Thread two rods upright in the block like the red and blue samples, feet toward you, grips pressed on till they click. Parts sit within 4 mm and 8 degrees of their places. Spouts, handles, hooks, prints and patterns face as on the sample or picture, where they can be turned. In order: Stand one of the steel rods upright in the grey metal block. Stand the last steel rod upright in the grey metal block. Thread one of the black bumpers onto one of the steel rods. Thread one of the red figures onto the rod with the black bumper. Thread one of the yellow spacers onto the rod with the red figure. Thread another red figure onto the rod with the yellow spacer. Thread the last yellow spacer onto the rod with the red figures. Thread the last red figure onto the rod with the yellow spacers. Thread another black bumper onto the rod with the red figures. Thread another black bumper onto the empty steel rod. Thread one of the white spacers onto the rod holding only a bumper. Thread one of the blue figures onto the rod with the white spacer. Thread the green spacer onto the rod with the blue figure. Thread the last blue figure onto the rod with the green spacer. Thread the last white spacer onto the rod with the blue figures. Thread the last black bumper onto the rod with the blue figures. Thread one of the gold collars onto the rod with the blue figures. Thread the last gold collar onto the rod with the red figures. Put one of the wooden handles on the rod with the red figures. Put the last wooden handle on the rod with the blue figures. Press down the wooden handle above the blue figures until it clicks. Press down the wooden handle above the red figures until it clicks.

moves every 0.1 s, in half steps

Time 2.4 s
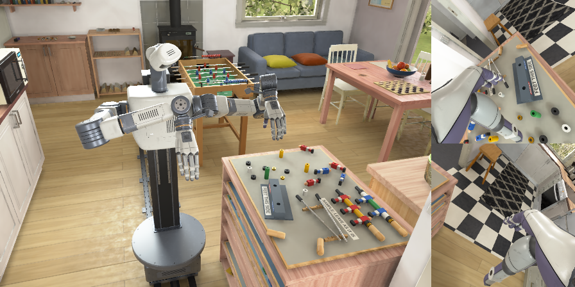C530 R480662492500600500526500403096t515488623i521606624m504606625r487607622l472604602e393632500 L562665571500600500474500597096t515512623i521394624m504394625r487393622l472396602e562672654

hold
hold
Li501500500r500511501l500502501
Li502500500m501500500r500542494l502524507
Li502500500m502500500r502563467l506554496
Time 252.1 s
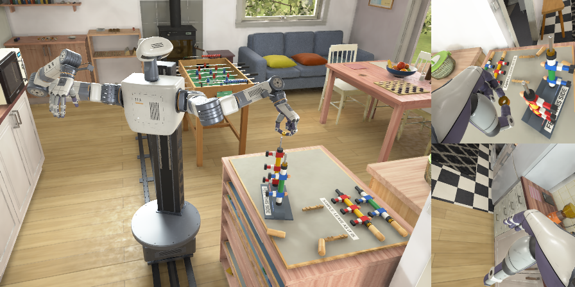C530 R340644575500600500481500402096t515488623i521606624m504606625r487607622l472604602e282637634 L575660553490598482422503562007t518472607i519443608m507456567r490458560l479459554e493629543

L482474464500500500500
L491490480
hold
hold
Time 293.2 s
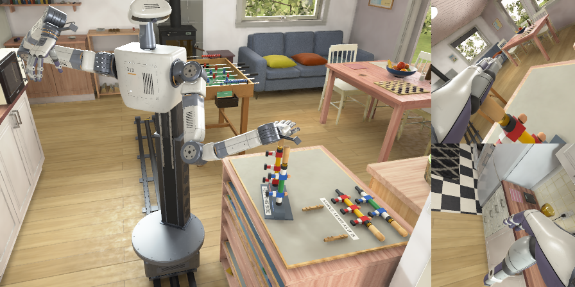C530 R336599560500600500467500406096t515488623i521606624m504606625r487607622l472604602e288592627 L575668550523589540458546422029t556396574i527357597m504347602r483355597l460377585e482672532

hold
L504528495
L502516496
L502504499
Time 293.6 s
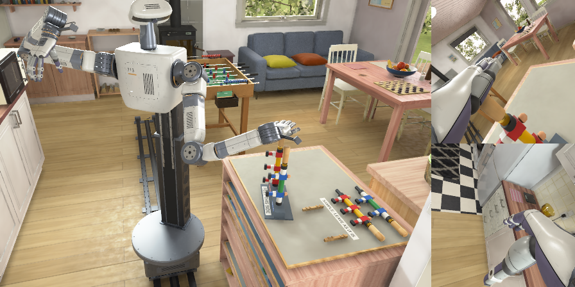C530 R337599560500600500467500406096t515488623i521606624m504606625r487607622l472604602e288592627 L575668549522589540457545422029t556396574i527357597m504347602r483355597l460377585e482672532

L500492500503500501500
L495478499498504504500
L491464496491510508500
L490450494482516513500
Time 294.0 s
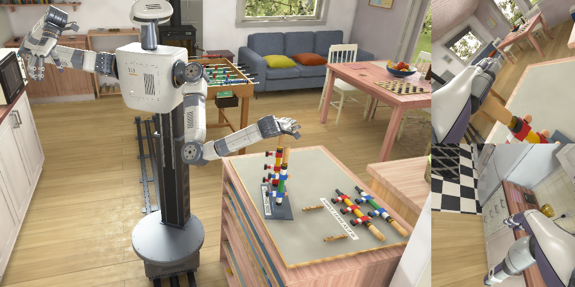C530 R337599559500600500467500406096t515488623i521606624m504606625r487607622l472604602e288592627 L574662548520592534451539422029t556396574i527357597m504347602r483355597l460377585e481670529

L489442493476520518500
L490442490474520519500
L490444490474520519500
L490444490474520519500
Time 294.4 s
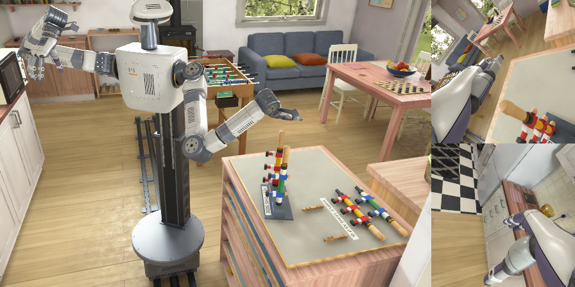C530 R337599559500600500467500406096t515488623i521606624m504606625r487607622l472604602e288592627 L571650545509599513435516426029t556396574i527357597m504347602r483355597l460377585e484658519

L491448492476518518500
L493458495481514515500
L496472498487510510500
L498488497493506504500
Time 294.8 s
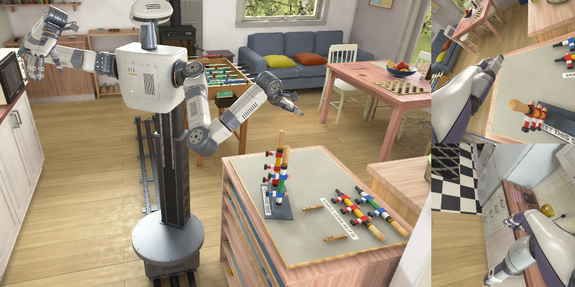C530 R337599559500600500467500406096t515488623i521606624m504606625r487607622l472604602e288592627 L570642544501600500427501431029t556396574i527357597m504347602r483355597l460377585e489646512

L499496498
hold
hold
hold
Lt510508504i500504505m500502502r500501502
